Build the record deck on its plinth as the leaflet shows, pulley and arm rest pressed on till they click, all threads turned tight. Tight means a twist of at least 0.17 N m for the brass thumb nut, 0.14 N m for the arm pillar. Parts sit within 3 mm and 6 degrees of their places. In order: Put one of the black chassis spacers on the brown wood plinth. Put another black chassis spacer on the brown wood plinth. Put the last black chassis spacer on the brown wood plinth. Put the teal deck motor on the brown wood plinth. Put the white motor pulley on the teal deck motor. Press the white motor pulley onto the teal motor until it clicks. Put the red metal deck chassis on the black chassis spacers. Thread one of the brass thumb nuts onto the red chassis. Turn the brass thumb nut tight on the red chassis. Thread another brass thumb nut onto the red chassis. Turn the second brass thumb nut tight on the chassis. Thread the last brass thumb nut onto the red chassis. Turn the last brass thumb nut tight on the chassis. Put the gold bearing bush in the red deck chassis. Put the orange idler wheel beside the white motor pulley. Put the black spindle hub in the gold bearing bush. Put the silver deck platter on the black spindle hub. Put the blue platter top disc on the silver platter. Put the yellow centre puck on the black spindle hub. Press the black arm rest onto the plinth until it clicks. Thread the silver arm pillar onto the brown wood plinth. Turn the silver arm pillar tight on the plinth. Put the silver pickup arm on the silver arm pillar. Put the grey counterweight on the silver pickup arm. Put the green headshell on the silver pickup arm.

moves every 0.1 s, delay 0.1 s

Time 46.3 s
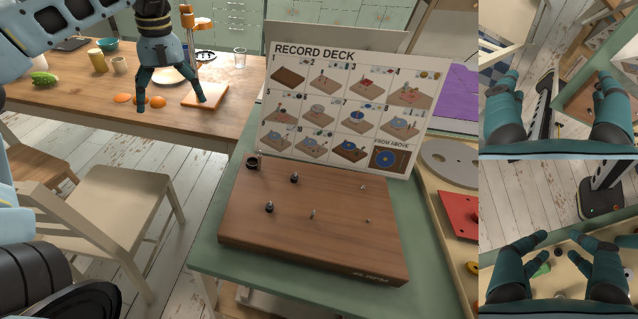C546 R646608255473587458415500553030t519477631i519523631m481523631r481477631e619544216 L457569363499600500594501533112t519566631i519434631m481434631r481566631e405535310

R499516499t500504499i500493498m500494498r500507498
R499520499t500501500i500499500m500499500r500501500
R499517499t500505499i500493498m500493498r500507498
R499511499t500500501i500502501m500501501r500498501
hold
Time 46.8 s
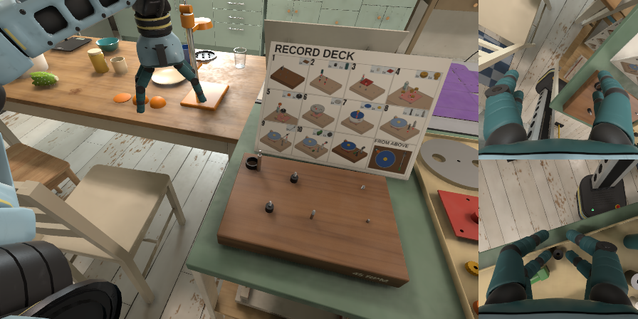C546 R646615255473586458415500553022t519480630i519518630m481519630r481482630e619546217 L457569363499600500594501533112t519566631i519434631m481434631r481566631e405535310

Ri500503501
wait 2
Rt500502499i500498499m500498499r500501500
Rt500506498i500492498m500493498r500506498
Rt500507498i500491498m500491498r500508498
Ri500493498m500493498r500507498
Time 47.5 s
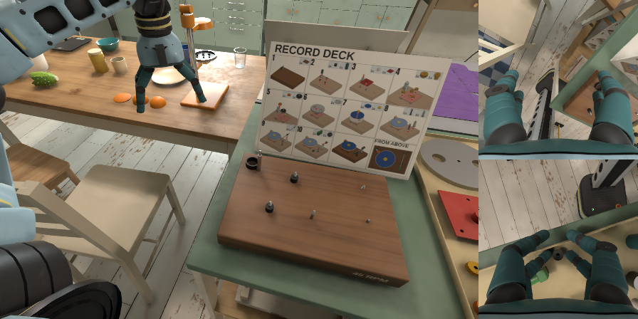C546 R646616255473587458415500553021t519481631i519519630m481519630r481482631e619547217 L457569363499600500594501533112t519566631i519434631m481434631r481566631e405535310

Rt500503500i500495499m500494499r500506499
Rt500502500
hold
hold
Rt500498501i500505502m500501501r500499501
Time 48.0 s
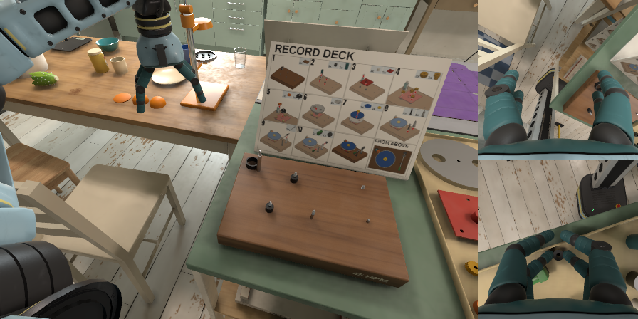C546 R646616255473587458415500553007t519487630i519510629m481515630r481485630e619547217 L457569363499600500594501533112t519566631i519434631m481434631r481566631e405535310

hold
Rt500498501
hold
hold
Rt500501500i500498500m500496499r500504499
